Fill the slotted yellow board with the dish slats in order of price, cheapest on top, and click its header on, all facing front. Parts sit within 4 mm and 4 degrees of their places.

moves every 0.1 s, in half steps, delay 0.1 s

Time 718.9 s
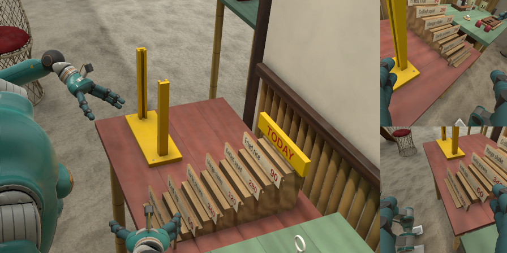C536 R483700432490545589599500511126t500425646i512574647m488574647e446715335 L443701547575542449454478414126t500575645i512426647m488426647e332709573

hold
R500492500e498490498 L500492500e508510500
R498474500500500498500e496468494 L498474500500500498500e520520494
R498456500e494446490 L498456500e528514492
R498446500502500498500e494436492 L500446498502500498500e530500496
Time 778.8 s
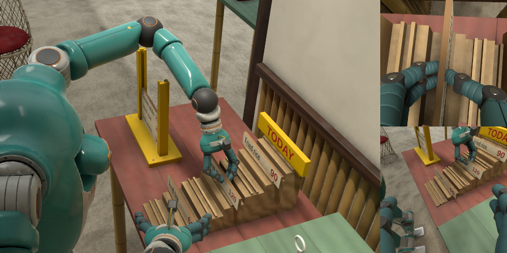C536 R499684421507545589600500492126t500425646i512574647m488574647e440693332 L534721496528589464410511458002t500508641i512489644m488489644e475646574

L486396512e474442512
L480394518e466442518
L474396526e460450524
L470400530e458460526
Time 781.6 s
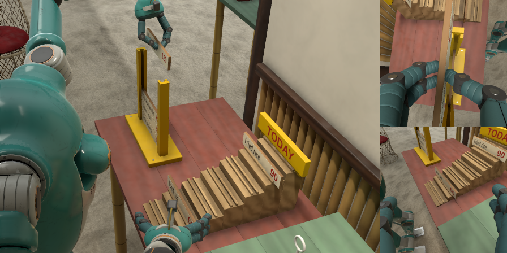C536 R499684421507545589600500492126t500425646i512574647m488574647e440693332 L482659576527590465410511458002t500508641i512489644m488489644e396630598

L484524504
L478532506502498498500
L480530506
L488526504
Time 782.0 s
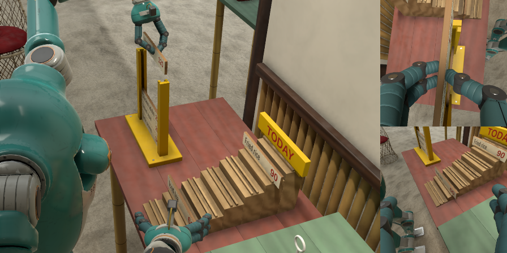C536 R499684421507545589600500492126t500425646i512574647m488574647e440693332 L479664577528590466410512457002t500509642i512489644m488490644e392631598

L494524502
L498522502
L498522502
L498524500
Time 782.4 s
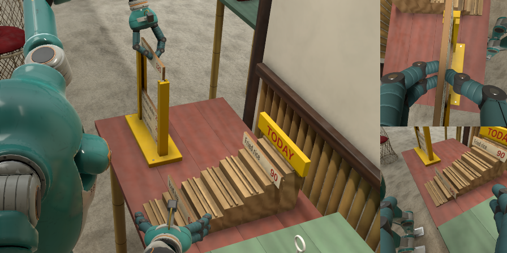C536 R499684421507545589600500492126t500425646i512574647m488574647e440693332 L478669578528590466410512457002t500509642i512489644m488490644e388632597

L500522500
L502516500
L500508500500498500500
hold
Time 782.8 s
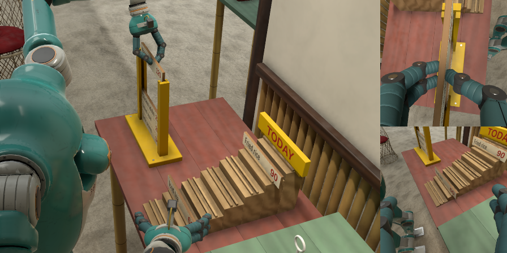C536 R499684421507545589600500492126t500425646i512574647m488574647e440693332 L478674578528590466410512457002t500509642i512489644m488490644e388632597

hold
L500504500t500470479m500525486
L500524500
L500548500
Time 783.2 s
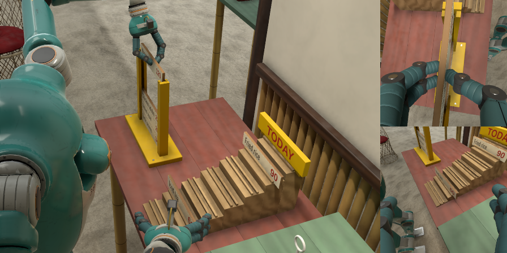C536 R499684421507545589600500492126t500425646i512574647m488574647e440693332 L478675578529590466411512457002t500509642i512489644m488489644e387632596

L500572500
L502588500
L502594500
L502590500
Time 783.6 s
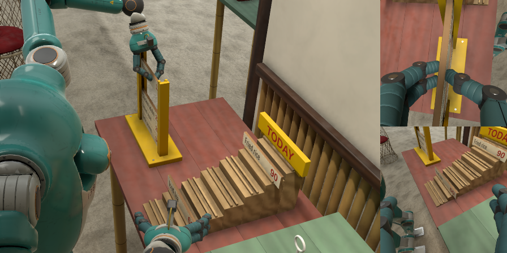C536 R498684421507545589600500492126t500425646i512574647m488574647e440693332 L478691578528590466411512457002t500509642i512489644m488489644e387632596

L500576500502500500500
L500556500
L500538500
L500524500
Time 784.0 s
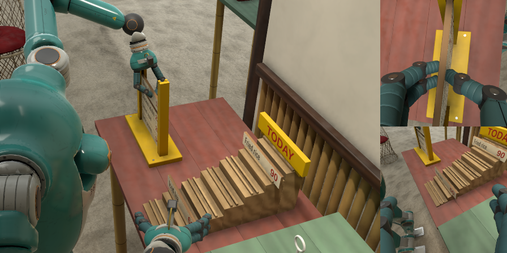C536 R499684421507545589600500492126t500425646i512574647m488574647e440693332 L478705578528590466410512457002t500509642i512489644m488489644e389631597

L502512500
hold
hold
hold
L500500500
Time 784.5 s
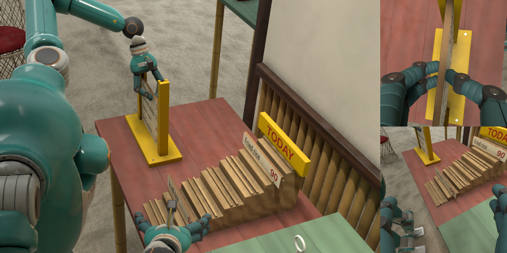C536 R498684421507545589600500492126t500425646i512574647m488574647e440693332 L478707578529590466411512457002t500508642i512489644m488489644e390631597

hold
hold
hold
L500500500
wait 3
Lt500473482i500524488m500524488
Lt500477487i500520491m500519491
L500496500t500485493i500513495m500513495
L500474500t500495498i500504498m500504498
L502446500t500501500i500500499m500499500
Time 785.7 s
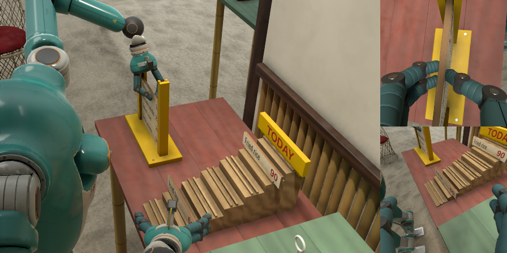C536 R499684421507545589600500492126t500425646i512574647m488574647e440693332 L478707578528590466410512457003t500509642i512489645m488489645e390631597

L502416498498500500500t500502499i500498499m500498499
L502398498t500502500i500497500m500498500
L500390500498502502500t500501499i500498500
L502390498498502502500t500504501i500496501m500496501
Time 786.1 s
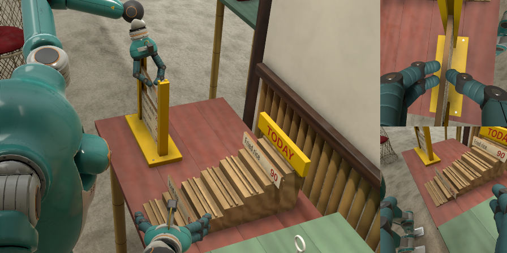C536 R499684421507545589600500492126t500425646i512574647m488574647e440693332 L478691577529590466411512457007t500511642i512487644m488487645e387630596

L518398484496502500500t500506502i500496501m500495501
L534414466494500500500t500507503i500496502m500495501
L558446446494500500500i500497501
L574476432494500498500t500503501i500498501m500498501
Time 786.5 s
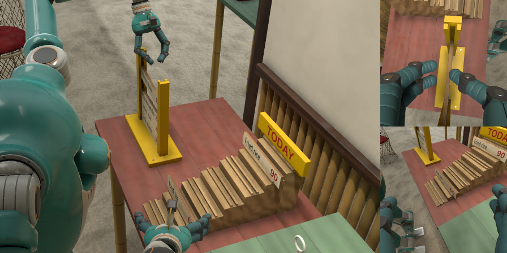C536 R498684421507545589600500492126t500425646i512574647m488574647e440693332 L481669574528589464410511457017t500517644i512483645m488483646e392629597

L581494423494500498500t500502501
L581502421494500498500
L581504421494500496500i500499500
L581504421494500496500
